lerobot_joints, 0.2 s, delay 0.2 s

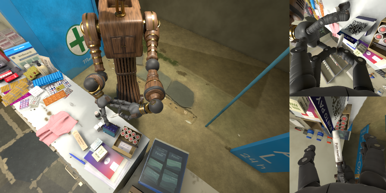R joints 37 -5 101 22 -97 -137, 700 -102 214, 59 46 -67, -76 58 -27, 126, tips 0 -73 146, 23 74 147, 0 72 147, -23 74 147. L joints 73 -9 30 -124 100 72, 715 -59 255, -17 -82 -54, 55 38 -74, 2, tips 0 9 144, 23 -82 144, 0 -10 145, -23 -82 144. Torso joints 789. Camera 1049 -3 978, -51 12 -85, 15 99 5
{"right_j1.pos": 37.5, "right_j2.pos": -5.1, "right_j3.pos": 100.8, "right_j4.pos": 22.2, "right_j5.pos": -96.6, "right_j6.pos": -136.8, "right_grip.pos": 100, "right_thumb_x.pos": 0.0, "right_thumb_y.pos": -72.8, "right_thumb_z.pos": 145.8, "right_index_x.pos": 23.0, "right_index_y.pos": 73.9, "right_index_z.pos": 146.7, "right_middle_x.pos": 0.0, "right_middle_y.pos": 71.8, "right_middle_z.pos": 147.2, "right_ring_x.pos": -23.0, "right_ring_y.pos": 73.9, "right_ring_z.pos": 146.7, "left_j1.pos": 73.4, "left_j2.pos": -8.9, "left_j3.pos": 30.3, "left_j4.pos": -124.1, "left_j5.pos": 100.5, "left_j6.pos": 72.2, "left_grip.pos": 1, "left_thumb_x.pos": 0.0, "left_thumb_y.pos": 9.3, "left_thumb_z.pos": 144.1, "left_index_x.pos": 23.0, "left_index_y.pos": -82.5, "left_index_z.pos": 143.5, "left_middle_x.pos": 0.0, "left_middle_y.pos": -10.1, "left_middle_z.pos": 145.2, "left_ring_x.pos": -23.0, "left_ring_y.pos": -82.5, "left_ring_z.pos": 143.5, "t1.pos": 788.8}

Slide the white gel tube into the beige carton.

{"right_j1.pos": 33.9, "right_j2.pos": 2.7, "right_j3.pos": 108.3, "right_j4.pos": 28.9, "right_j5.pos": -99.3, "right_j6.pos": -129.6, "right_grip.pos": 83, "right_thumb_x.pos": 0.0, "right_thumb_y.pos": -61.0, "right_thumb_z.pos": 145.2, "right_index_x.pos": 23.0, "right_index_y.pos": 59.0, "right_index_z.pos": 146.6, "right_middle_x.pos": 0.0, "right_middle_y.pos": 58.3, "right_middle_z.pos": 146.7, "right_ring_x.pos": -23.0, "right_ring_y.pos": 59.0, "right_ring_z.pos": 146.6, "left_j1.pos": 73.4, "left_j2.pos": -8.9, "left_j3.pos": 30.3, "left_j4.pos": -124.0, "left_j5.pos": 100.5, "left_j6.pos": 72.2, "left_grip.pos": 0, "left_thumb_x.pos": 0.0, "left_thumb_y.pos": -0.9, "left_thumb_z.pos": 139.3, "left_index_x.pos": 23.0, "left_index_y.pos": -81.9, "left_index_z.pos": 143.8, "left_middle_x.pos": 0.0, "left_middle_y.pos": 4.0, "left_middle_z.pos": 138.7, "left_ring_x.pos": -23.0, "left_ring_y.pos": -81.9, "left_ring_z.pos": 143.8, "t1.pos": 788.9}
